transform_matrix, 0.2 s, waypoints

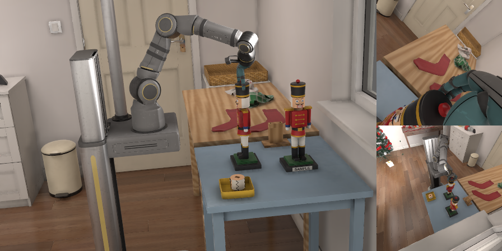R 445 2 340, 0 -1 -100, 2 100 -1, 62, tips 12 2 104, 18 76 105, 3 76 105. Base. Camera 138 -1852 822, 4 95 -32, 99 -7 -8
matrix: -1.000 0.019 0.004 0.445 0.019 1.000 -0.009 0.002 -0.004 -0.009 -1.000 0.340; gripper: 0.062; thumb: 0.012 0.002 0.104; index: 0.018 0.076 0.105; middle: 0.003 0.076 0.105
base: 0.000 0.000 0.000

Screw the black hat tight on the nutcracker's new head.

matrix: -0.854 -0.521 0.000 0.445 -0.521 0.854 -0.003 0.002 0.002 -0.003 -1.000 0.339; index: 0.018 0.077 0.105; middle: 0.003 0.077 0.105
